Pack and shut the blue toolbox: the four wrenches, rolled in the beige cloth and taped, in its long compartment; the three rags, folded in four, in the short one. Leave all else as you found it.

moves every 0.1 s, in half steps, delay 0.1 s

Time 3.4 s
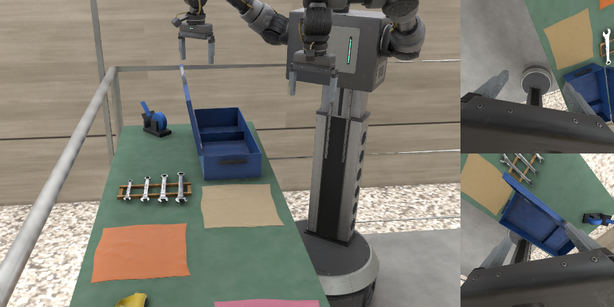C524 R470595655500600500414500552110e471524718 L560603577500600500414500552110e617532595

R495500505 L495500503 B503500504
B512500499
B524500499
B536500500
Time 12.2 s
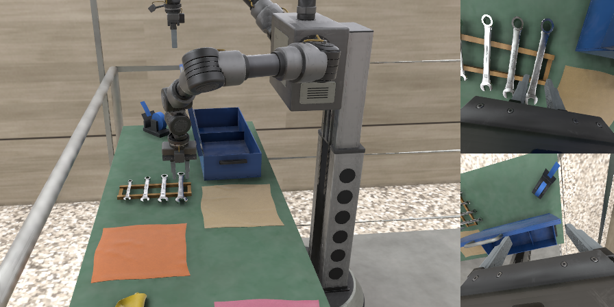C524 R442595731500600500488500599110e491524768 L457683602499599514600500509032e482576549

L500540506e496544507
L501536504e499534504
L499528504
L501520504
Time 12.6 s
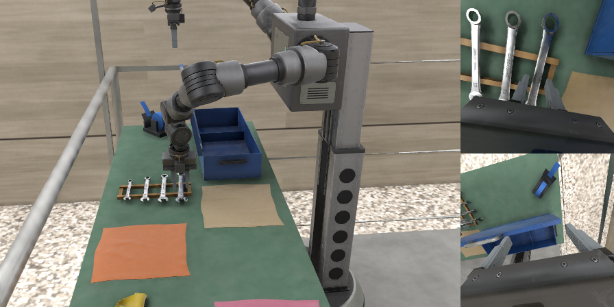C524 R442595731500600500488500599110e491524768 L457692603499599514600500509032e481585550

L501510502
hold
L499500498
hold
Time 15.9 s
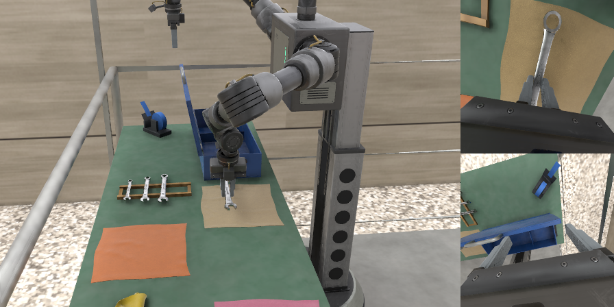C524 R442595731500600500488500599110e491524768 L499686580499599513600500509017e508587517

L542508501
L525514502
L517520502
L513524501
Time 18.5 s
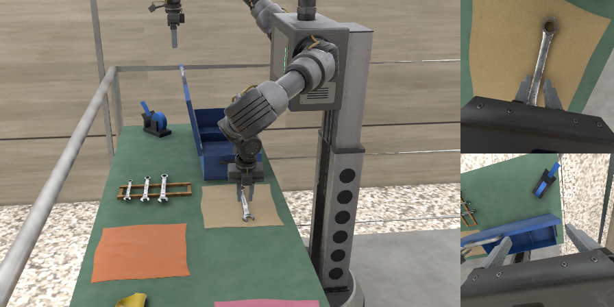C524 R442595731500600500488500599110e491524768 L511690580498599514600500509026e511593515

L482478501500498500505
L458484505e482476509
L432484508e472472518
L412486511e465474524
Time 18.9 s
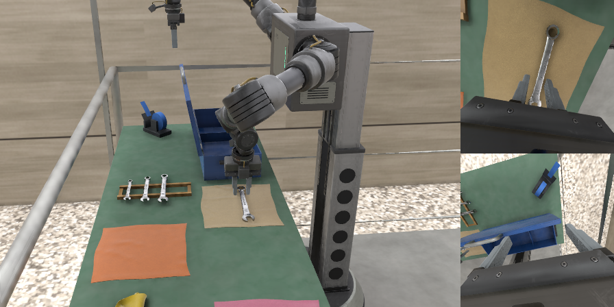C524 R442595731500600500488500599110e491524768 L506684581498599514600500510031e509588516

L402488512e464478526
L398490515e461480531
L401494516502500501500e462482535
L408498520e461490539
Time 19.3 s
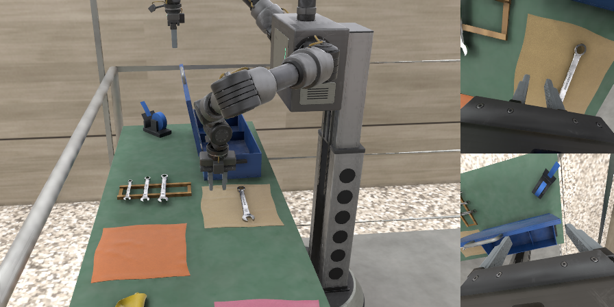C524 R442595731500600500488500599110e491524768 L486682583499599514600500510031e501583522

L411500524
L409502532
L405506538
L406510542
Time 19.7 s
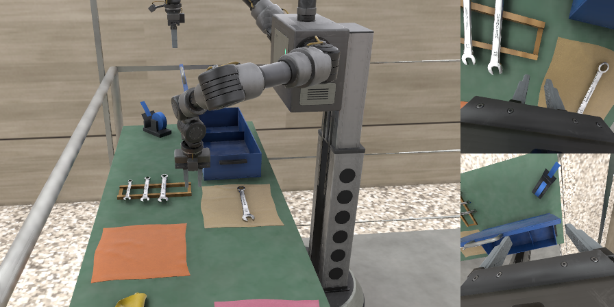C524 R442595731500600500488500599110e491524768 L466682589498599515600500510031e492582532

L412510542
L425510538
L440512532e468508558
L462512522
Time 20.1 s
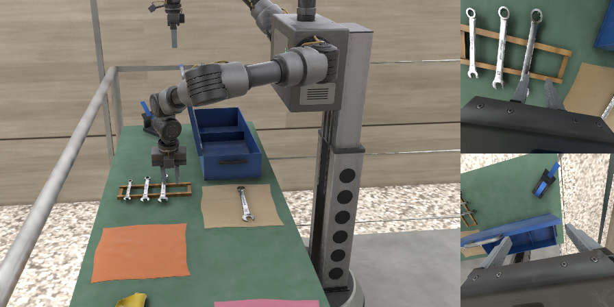C524 R442595731500600500488500599110e491524768 L447684598499599515600500509031e483585546

L481514513
L493520506
L499524504
L501526502
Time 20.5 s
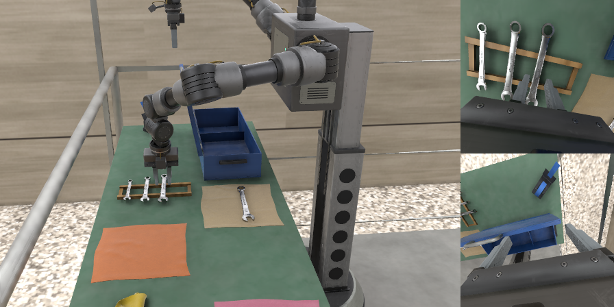C524 R442595731500600500488500599110e491524768 L442687601498599515600500510031e480587553

L499524502
L499522502
L500516500
L502508499
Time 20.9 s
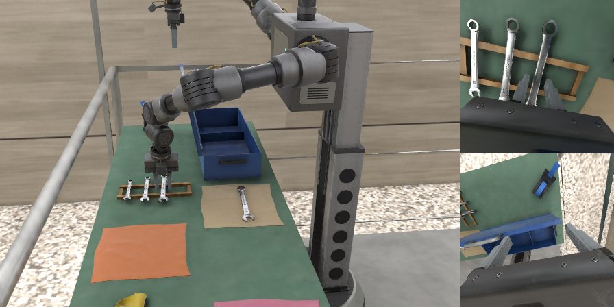C524 R442595731500600500488500599110e491524768 L441693602498599515600500510031e479591555

hold
hold
hold
L500500500500500500469
hold
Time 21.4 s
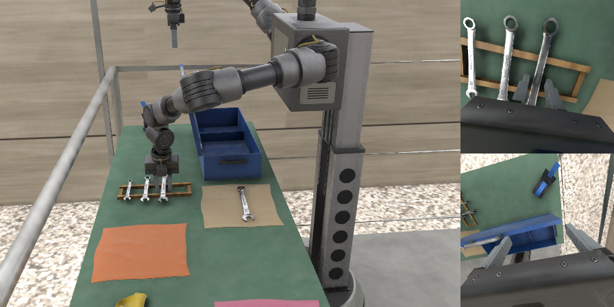C524 R442595731500600500488500599110e491524768 L442694602498599515600501510031e480592555

hold
hold
hold
hold
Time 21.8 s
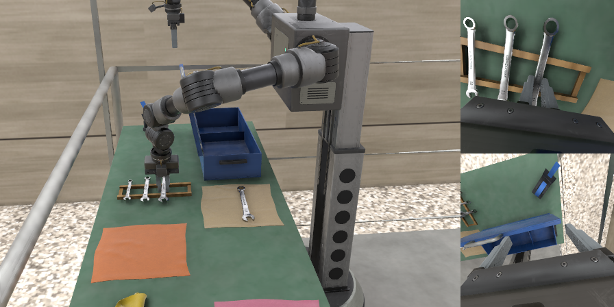C524 R442595731500600500488500599110e491524768 L442694602498599515600501510015e480592555

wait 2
L500490500
L499480498498502499500
L501474496
L503474495
L510478485
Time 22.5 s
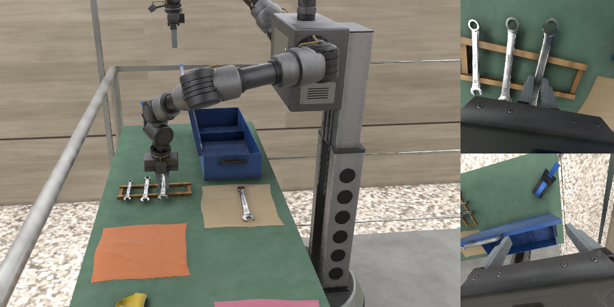C524 R442595731500600500488500599110e491524768 L442691601499599514600500509015e479589554

L521482472
L542482456e527478445
L559484443e539476430
L573488439
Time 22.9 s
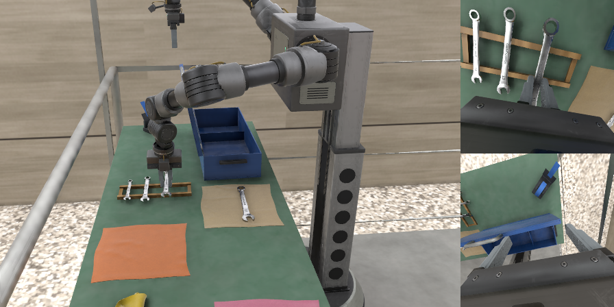C524 R442595731500600500488500599110e491524768 L446686596498599513600500509015e483585547

L578490444
L577494461
L575498478
L582500491
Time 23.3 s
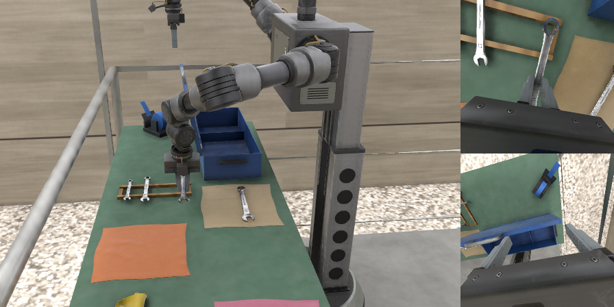C524 R442595731500600500488500599110e491524768 L462684584498599514600501509015e493583532

L592502496e531500467
L597504499
L595504500500502500500
L589506499
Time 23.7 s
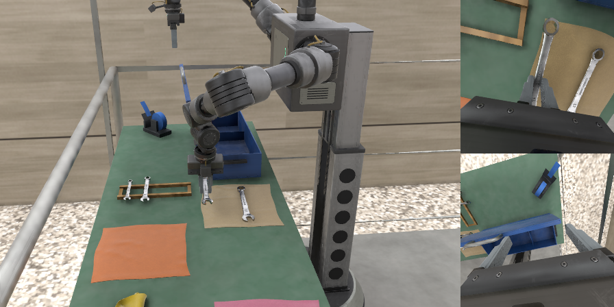C524 R442595731500600500488500599110e491524768 L481685583498599513600501509015e500584524

L577506500
L559506503
L540510504499502498500
L525516502
